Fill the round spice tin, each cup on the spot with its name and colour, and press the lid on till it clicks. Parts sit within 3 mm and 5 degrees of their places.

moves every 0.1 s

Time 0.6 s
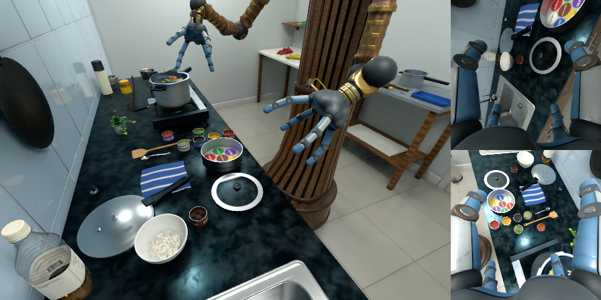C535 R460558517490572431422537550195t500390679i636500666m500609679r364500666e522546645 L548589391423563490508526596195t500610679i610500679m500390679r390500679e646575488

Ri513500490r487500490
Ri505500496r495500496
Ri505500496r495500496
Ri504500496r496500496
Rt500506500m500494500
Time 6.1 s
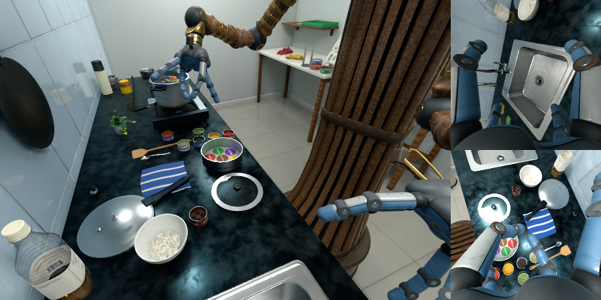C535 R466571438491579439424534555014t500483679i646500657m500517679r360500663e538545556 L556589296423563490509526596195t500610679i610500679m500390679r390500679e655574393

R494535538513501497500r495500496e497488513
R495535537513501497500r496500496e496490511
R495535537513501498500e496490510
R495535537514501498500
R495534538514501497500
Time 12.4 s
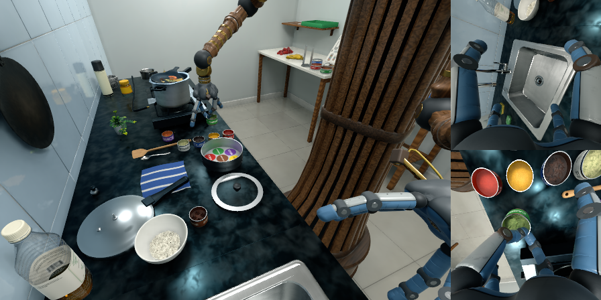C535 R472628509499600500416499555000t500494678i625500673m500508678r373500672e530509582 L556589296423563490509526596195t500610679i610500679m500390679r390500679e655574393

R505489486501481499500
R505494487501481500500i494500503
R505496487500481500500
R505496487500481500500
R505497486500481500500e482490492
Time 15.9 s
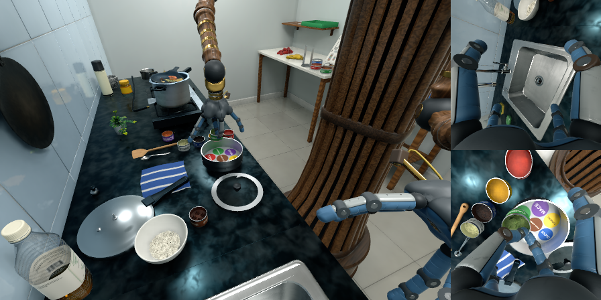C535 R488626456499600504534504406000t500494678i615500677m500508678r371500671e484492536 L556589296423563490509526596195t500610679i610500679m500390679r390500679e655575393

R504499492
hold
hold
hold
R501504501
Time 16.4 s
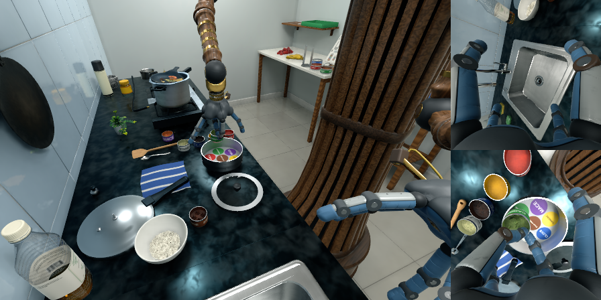C535 R489626454499600504536504407000t500494678i615500677m500508678r371500671e483492534 L556589297423563490509526596195t500610679i610500679m500390679r390500679e655575393

R502510502
R502514501499500500500e507518503
R502516500e512526507
R501518500e510524502
R501518500
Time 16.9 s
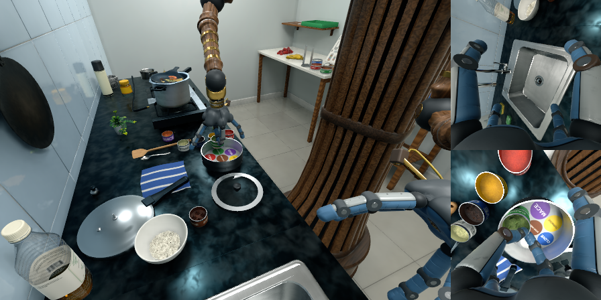C535 R489635454500600503536503407000t500494678i615500677m500508678r371500671e487502536 L556589297423563490509526596195t500610679i610500679m500390679r390500679e655575393

R502517500
R502515500t500518488m501470478
R501512500t500506496m500489493
R501509500t500499500m500501500
Rt500499500
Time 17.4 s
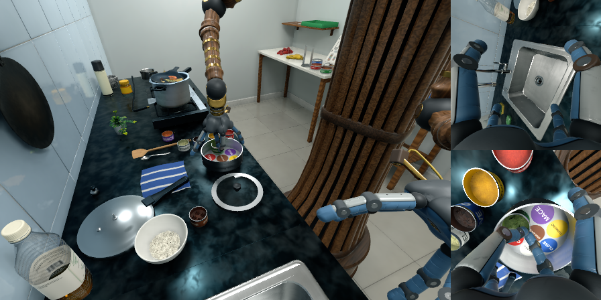C535 R489643454499600503536503407000t500493678i615500677m500510679r371500671e489507534 L556589296423563490509526596195t500610679i610500679m500390679r390500679e655575393

Rt500499500m500502500
R502500500t500498499m500502499
Rt500494499i506500497m500505499r497500498
Rt500490500i516500491m500507500r491500493
Rt500492501i517500491m500505501r488500491
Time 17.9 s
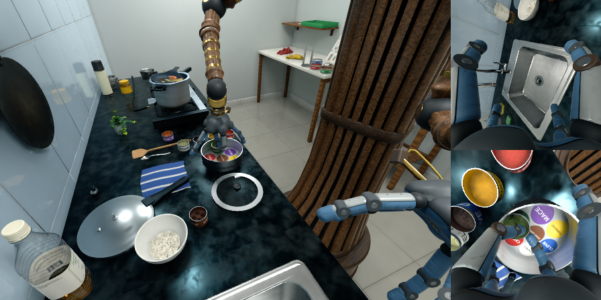C535 R489643454499600503536503407011t500484678i625500672m500515678r367500668e489507534 L556589296423563490509526596195t500610679i610500679m500390679r390500679e655575393

R501496500t500497501i516500490
R500483501i514500490
R497472503500498500500i512500491r495500495
R488471510500492500500i508500493r495500495
R481477515500486500500i504500497e497477513
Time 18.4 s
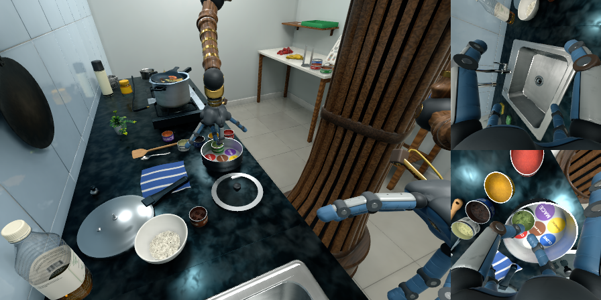C535 R486634456499600502541503409014t500483679i644500659m500517679r360500663e487500537 L556589296423563490509526596195t500610679i610500679m500390679r390500679e655575393

R476486519500483499500r497500497e502486515
R475494520500482499500i501500499e507497517
R475499520499482499500r494500495e508501515
R475500520499482500500i501500499e504496510
R474500519500482500500i504500496r493500493e505498510
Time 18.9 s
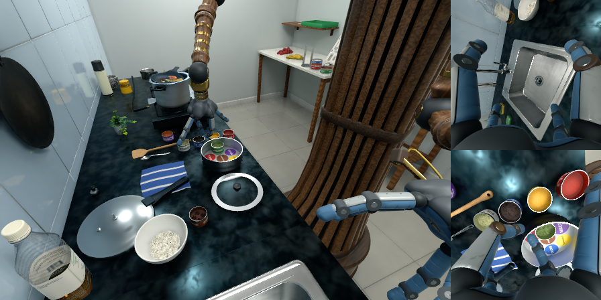C535 R470630468500600501572501430014t500483679i643500660m500517679r356500659e490495546 L556589297423563490509526596195t500610679i610500679m500390679r390500679e655575393

R475500519500482500500r497500497e505501508
R476500519499483500500i504500497r498500498
R476499519499484500500r497500497e503499506
R479500517500488500500i502500498r496500496e507508507
R484500514500493501500e506506506
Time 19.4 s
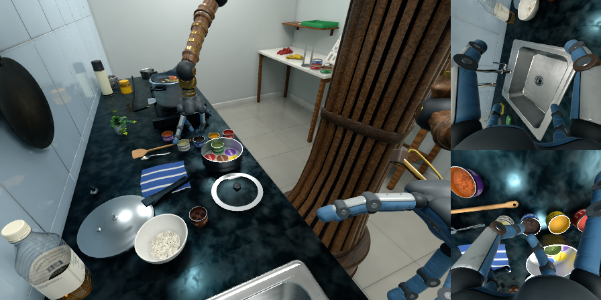C535 R457631478501600500588500453014t500483679i646500657m500517679r357500660e492496551 L556589296423563490509526596195t500610679i610500679m500390679r390500679e655575393

R491499509r495500496
hold
Rr497500497
hold
R502499499500500500500
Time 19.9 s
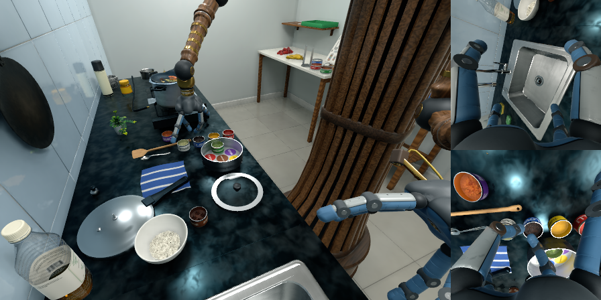C535 R455631479500600500589500454014t500483679i647500657m500517679r354500657e493496552 L556589296423563490509526596195t500610679i610500679m500390679r390500679e655574393

hold
R501503500
R501509499
R502514499
R502517499m500499500
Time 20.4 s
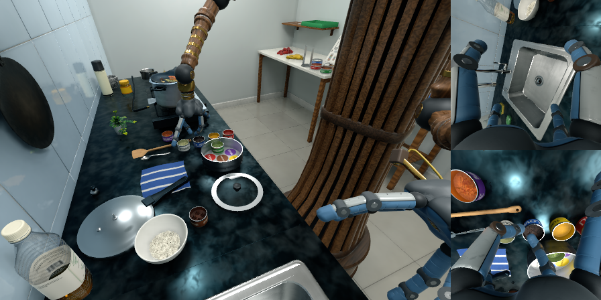C535 R455636479500600500589500454014t500483679i647500657m500517679r353500657e493499550 L556589296423563490509526596195t500610679i610500679m500390679r390500679e655574393

R502516500t500505500m500495500
R502515500
R501512500t500505500m500494500
R501509500t500505500m500494499e503512496
R502505500t500505500m500494499e505511499
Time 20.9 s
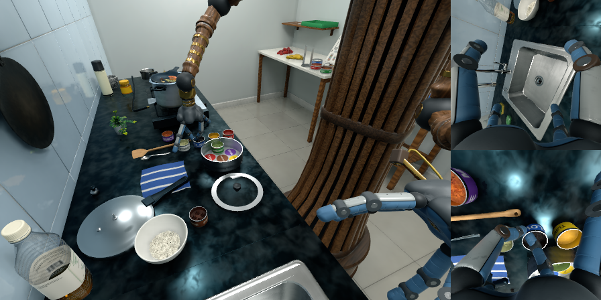C535 R456643478500600500589500454000t500490679i646500657m500509679r353500657e495505548 L556589296423563490509526596195t500610679i610500679m500390679r390500679e655574393

Rm500497500r501500501e502506499
Rt500507495i497500503m500488493r503500503
Rt500517487i493500506m500474481r507500506
Rt500525480i493500506m500464469r507500506
Rt500524482i492500506m500466472r508500506
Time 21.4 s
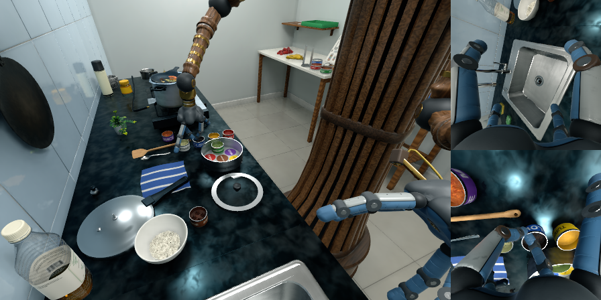C535 R455644479500600500589500454000t500492678i641500662m500506677r359500662e495506548 L556589296423563490509526596195t500610679i610500679m500390679r390500679e655575393

R501496499i492500506r508500506
R501485500i492500506r508500506
R503472499i492500505r508500505
R507462494500502500500i492500505r508500505
R513460488500506499500i492500505r508500505
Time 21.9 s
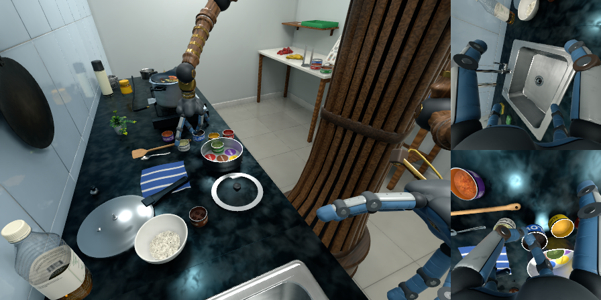C535 R457631477499600500588500452000t500492677i628500671m500506677r373500671e495500552 L556589297423563490509526596195t500610679i610500679m500390679r390500679e655575393

R520469480499511499500i492500505r508500505
R527482473499515499500
R531493469499517499500e499512491
R531499468499518499500
R531501469499518499500
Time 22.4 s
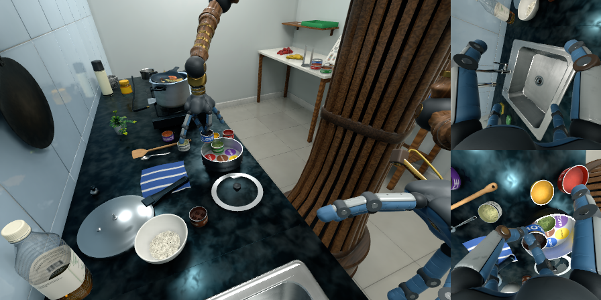C535 R470625464501600498572498430000t500492677i621500675m500506677r379500675e495502552 L556589296423563490509526596195t500610679i610500679m500390679r390500679e655575393

R531501470499517499500
R531501470499517499500
R531501469499517499500
R531500469499516499500
R530500470500514499500
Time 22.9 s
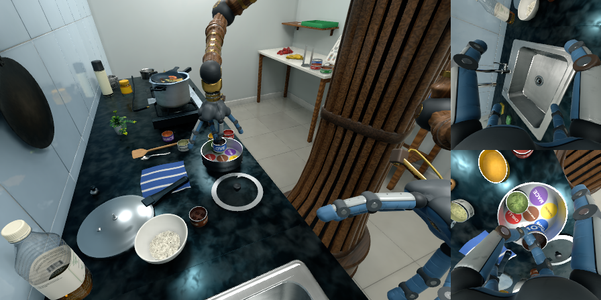C535 R488625445502600496543496410000t500492677i621500675m500506677r379500675e499516545 L556589296423563490509526596195t500610679i610500679m500390679r390500679e655575393

R525501475500510500500
R518500482500505500500
R511499491
R504499497499500500500
hold
